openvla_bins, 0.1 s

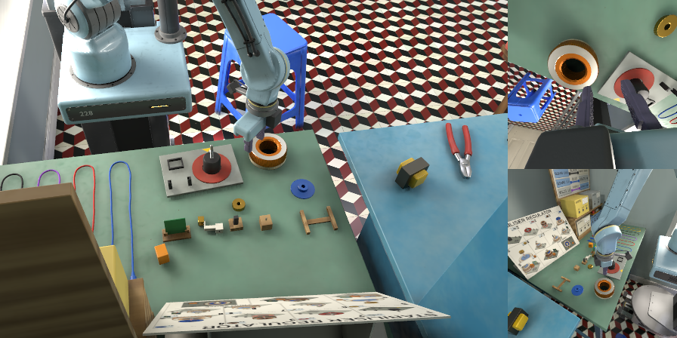R 12 -77 1063, -6 63 77, -56 62 -55, 38. Base. Camera 875, 5 -63 -78

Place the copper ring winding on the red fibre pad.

131 132 135 128 124 125 135 128 128 128
